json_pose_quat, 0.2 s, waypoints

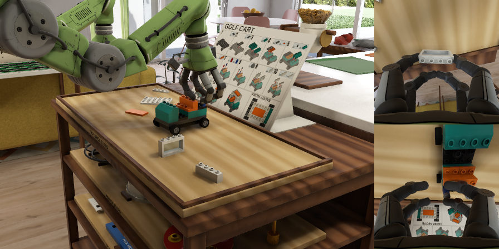R 585 -83 99, 16 1 -99, -8 100 0, 26, tips 19 -21 131, 18 21 130, -18 20 129, -18 -21 131. L 500 402 77, 0 0 -100, -96 28 0, 56, tips 18 35 146, 18 -38 146, -18 -5 139, -18 5 139. Base. Camera -14 -950 404, 50 80 -34, 85 -53 1
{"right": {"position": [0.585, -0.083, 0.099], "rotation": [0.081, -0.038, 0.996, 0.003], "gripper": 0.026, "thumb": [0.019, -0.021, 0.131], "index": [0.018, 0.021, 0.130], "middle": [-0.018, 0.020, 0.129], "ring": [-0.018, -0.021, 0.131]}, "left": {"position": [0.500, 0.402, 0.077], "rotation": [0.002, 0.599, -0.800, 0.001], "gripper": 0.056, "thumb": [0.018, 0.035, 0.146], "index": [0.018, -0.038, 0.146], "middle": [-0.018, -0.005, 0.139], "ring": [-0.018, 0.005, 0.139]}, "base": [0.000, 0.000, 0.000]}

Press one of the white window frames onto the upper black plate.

{"right": {"position": [0.582, -0.083, 0.087], "rotation": [0.078, -0.038, 0.996, 0.002], "thumb": [0.019, -0.022, 0.131], "index": [0.018, 0.022, 0.131], "middle": [-0.018, 0.021, 0.130], "ring": [-0.018, -0.021, 0.130]}, "left": {"gripper": 0.042, "thumb": [0.018, -0.002, 0.133], "index": [0.018, 0.014, 0.125], "middle": [-0.018, 0.011, 0.130], "ring": [-0.018, -0.011, 0.130]}}
